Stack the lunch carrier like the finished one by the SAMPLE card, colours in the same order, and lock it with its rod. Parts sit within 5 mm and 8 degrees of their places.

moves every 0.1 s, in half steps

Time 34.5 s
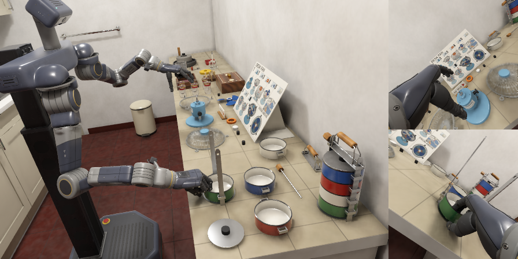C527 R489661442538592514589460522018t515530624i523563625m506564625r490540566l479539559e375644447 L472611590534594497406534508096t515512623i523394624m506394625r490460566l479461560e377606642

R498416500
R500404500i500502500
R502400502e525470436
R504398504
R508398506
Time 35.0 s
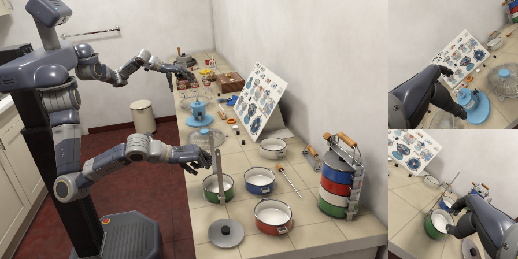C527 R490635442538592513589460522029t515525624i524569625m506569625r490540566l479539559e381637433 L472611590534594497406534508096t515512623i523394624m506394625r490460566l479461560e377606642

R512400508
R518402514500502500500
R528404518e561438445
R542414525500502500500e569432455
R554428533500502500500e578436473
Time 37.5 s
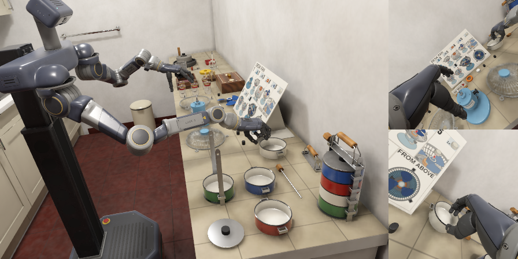C527 R553650499538592504592461510029t515525624i524569625m506569625r490540566l479539559e439613457 L472611590534594497406534508096t515512623i523394624m506394625r490460566l479461560e377606642

hold
hold
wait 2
R496522500500502500500t500504500i500496500m500496500
R494546498i500495500
R496554498t500504500i500495500m500495500e498506512
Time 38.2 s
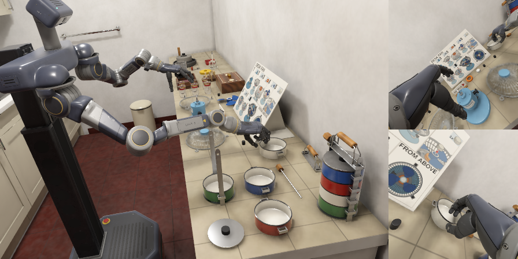C527 R552655499538592504592462509023t515528624i524566625m506566625r490540566l479539559e438615458 L472611590534594497406534508096t515512623i523394624m506394625r490460566l479461560e377606642

R498546498i500499500m500499500
R496532500t500508498i499496499m500496499r500500498l500500499
R496520500t500501500i500499500m500499500r500500499l501500500
Rt500508498i499495499m500495499r500500498l501500499
R498500498t500499500i501500500m500499500r500500501l500500501
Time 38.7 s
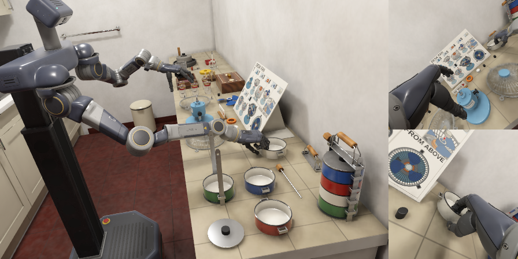C527 R552663499538592504592461509014t515533623i523562625m506562625r490540565l479539559e438616460 L472611590534594497406534508096t515512623i523394624m506394625r490460566l479461560e377606642

Rt500507498i500496499m500496499r500500499l500500499
Rt499495502i500503501m500503501r500500501l500500501
Rm500503501
Ri500503501
Rt502513498i498491497m498492496
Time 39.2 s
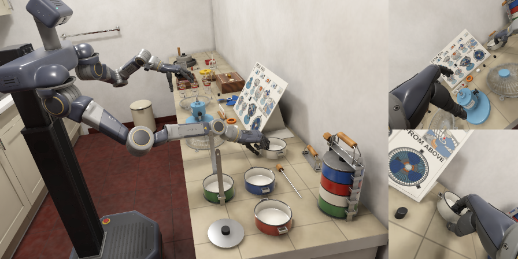C527 R552663499538592504592461509017t515531624i523563625m506563625r490540566l479539560e438616460 L472611590534594497406534508096t515512623i523394624m506394625r490460566l479461560e377606642

Rt502514497i498491497
Rt502514497i498491497m499492496
Rt502515495i499492496m500492495
Rt502516495
Ri499492497
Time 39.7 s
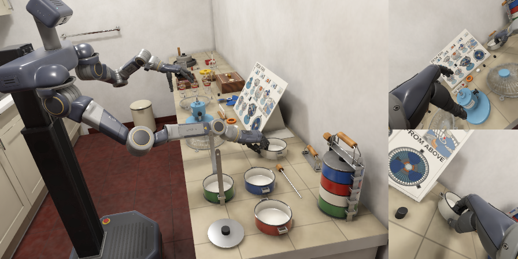C527 R552663499538592504592462509000t516541623i522556623m504557621r490540566l479539560e438616460 L472611590534594497406534508096t515512623i523394624m506394625r490460566l479461560e377606642

Ri499492496
Rt502513495i499491496
hold
hold
hold
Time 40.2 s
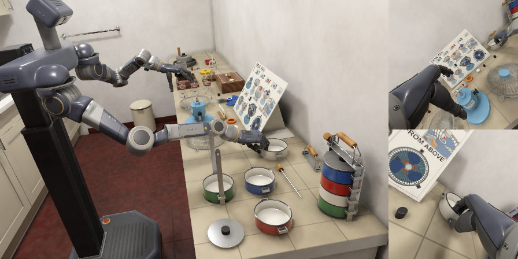C527 R552663499538592504592462509000t517542624i521557623m504556621r490540566l479539560e438616460 L472611590534594497406534508096t515512623i523394624m506394625r490460566l479461560e377606642

hold
hold
R496496498
hold
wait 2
R498468500
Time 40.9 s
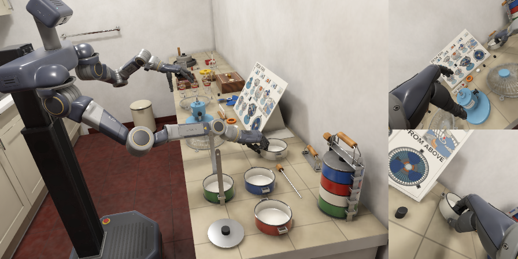C527 R552663499538592504592462509000t517542624i521557623m504556621r490540566l479539560e438616460 L472611590534594497406534508096t515512623i523394624m506394625r490460566l479461560e377606642

R498436496
R492416482500500498500
R482410466
R475412450500502498500e489490446
R471418440
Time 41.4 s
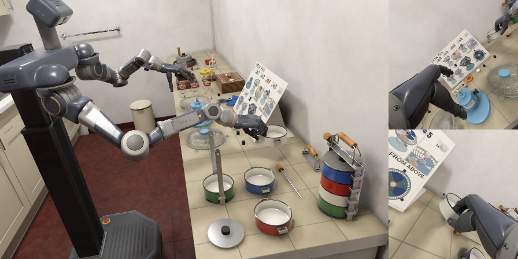C527 R549640491539592503592461508000t517542624i521557623m504556621r490540566l479539560e436614450 L472611590534594497406534508096t515512623i523394624m506394625r490460566l479461560e377606642

R465422438500500498500
R461424439
R455428441500500498500
R447430441e471496448
R439436443e467496450
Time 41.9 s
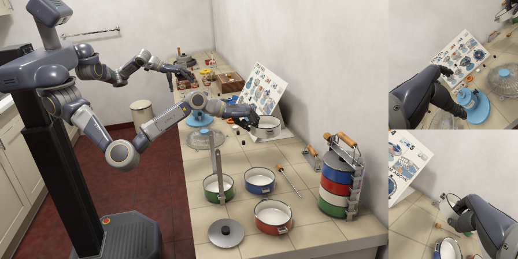C527 R537621474540591503591459508000t517542624i521557623m504556621r490540566l479539560e429614435 L472611590534594497406534508096t515512623i523394624m506394625r490460566l479461560e377606642

R435438445500500498500e463500454
R431442449e461502459
R427446451e461502461
R423448451500502500500e459502463
R421448453500502498500e458500465
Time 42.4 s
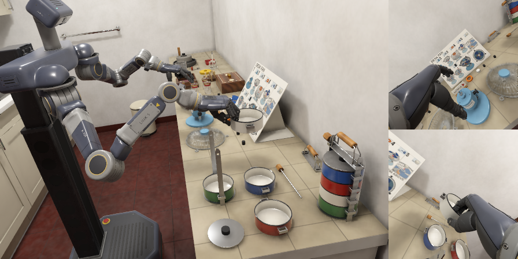C527 R517605460542591503591458508000t517542624i521557623m504556621r490540566l479539560e418614423 L472611590534594497406534508096t515512623i523394624m506394625r490460566l479461560e377606642

R419448453
R419452453
R419454453
R419460455500500498500
R427494459e442520487
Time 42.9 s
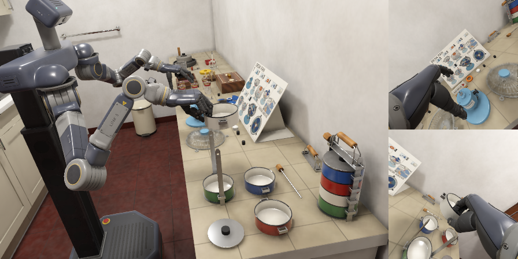C527 R495594448543590503590457508000t517542624i521557623m504556621r490540566l479539560e405615415 L472611590534594497406534508096t515512623i523394624m506394625r490460566l479461560e377606642

R442532467e434540505
R468548482e448544519
R490544494e468536522
R498526500e486520514
R498508500500502500500e496506504
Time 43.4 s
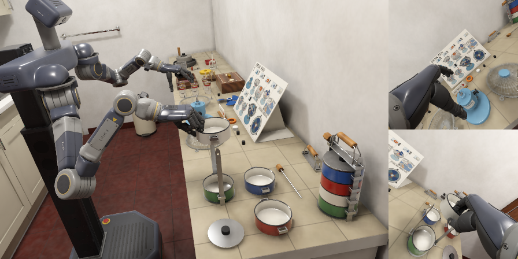C527 R490604444543590503590457507000t517542624i521557623m504556621r490540566l479539560e393624419 L472611590534594497406534508096t515512623i523394624m506394625r490460566l479461560e377606642

hold
hold
R498498498500496500500
R498502498500492500500
R498502498498490500500
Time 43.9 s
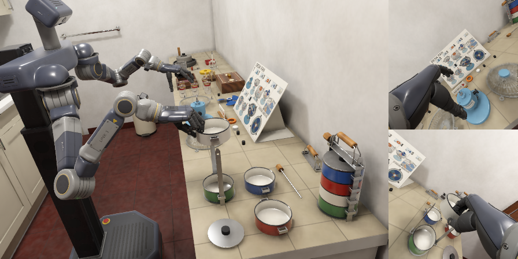C527 R490605444542591504590458510000t517542624i521557623m504556621r490540566l479539560e393624419 L472611590534594497406534508096t515512623i523394624m506394625r490460566l479461560e377606642

R498504500498488500500
R498506498500488500500
R498512498500490500500
R498526500498494500500
R498538502
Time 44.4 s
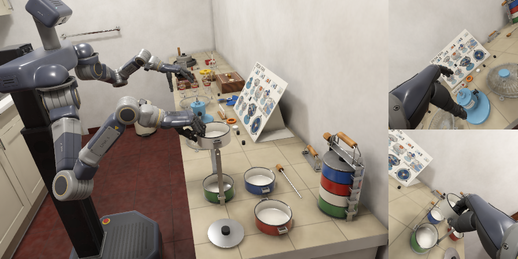C527 R490610444541591507589459519000t517542624i521557623m504556621r490540566l479539560e391626419 L472611590534594497406534508096t515512623i523394624m506394625r490460566l479461560e377606642

R498542500500498500500
R496544500
R496550500e476528528
R498560500e472530534
R498572500e469534544
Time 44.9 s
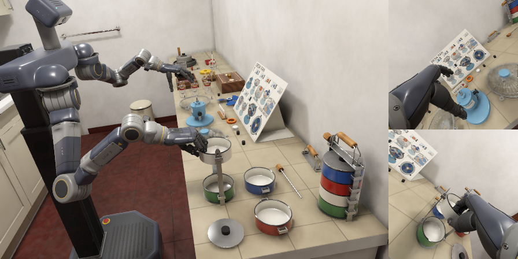C527 R490626444541591507589459519000t517542624i521557623m504555621r490540566l479539560e384634428 L472611590534594497406534508096t515512623i523394624m506394625r490460566l479461560e377606642

R496582500e467536554
R496586500e471534558
R498582500e475528554
R498568500e483520542
R498550500
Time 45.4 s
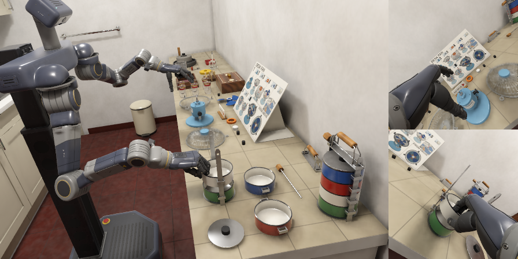C527 R490647444541591507589459519000t517542624i521557623m504555621r490540566l479539560e376642442 L472611590534594497406534508096t515512623i523394624m506394625r490460566l479461560e377606642

R498536500
R496524500
R496510500
R498502500
hold
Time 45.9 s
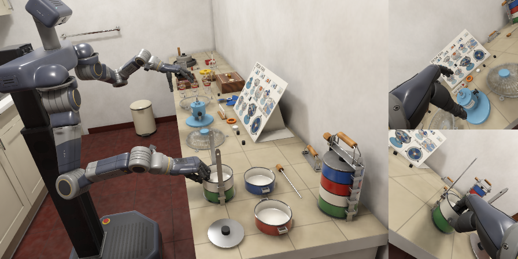C527 R490652444541591507589459519000t517542623i521558623m504556621r490540566l479539560e375644446 L472611590534594497406534508096t515512623i523394624m506394625r490460566l479461560e377606642

hold
hold
hold
hold
Rt500506498i500495498m500497498
Rt500499500i500499500m500499500
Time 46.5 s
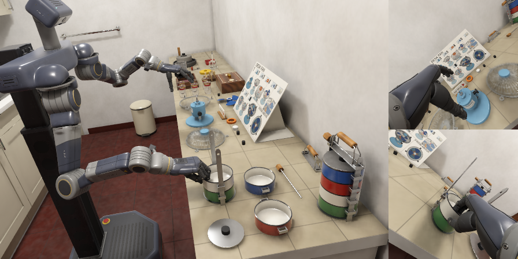C527 R490652444541591507589459520000t517542623i521558623m504556621r490540566l479539560e375644446 L472611590534594497406534508096t515512623i523394624m506394625r490460566l479461560e377606642

Rt500498500i500501500m500501500
Rt500498500i500502500m500502500
hold
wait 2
Rm500498500
Rm500496500
